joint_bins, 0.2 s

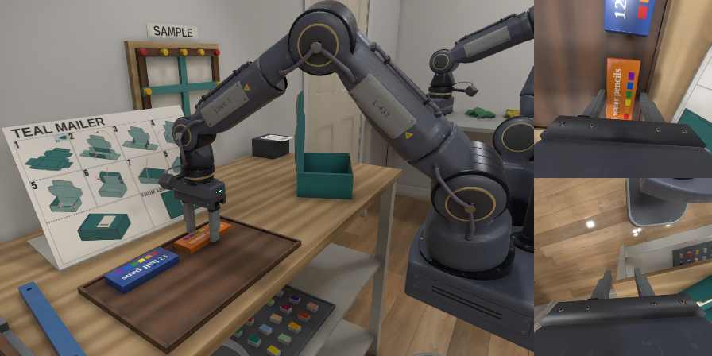R joints -2 -8 -7 121 -23 66 4, 302 -298 141, 0 0 -100, 0 100 0, 40. L joints 22 36 -4 78 -18 58 -96, 502 444 23, 1 0 -100, 98 18 1, 61. Torso joints 447. Base. Camera -101 828 380, 68 -66 -32, -70 -71 -2

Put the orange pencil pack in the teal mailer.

128 128 128 128 128 128 128 93 128 126 128 129 128 128 128 142 128 128 128 128
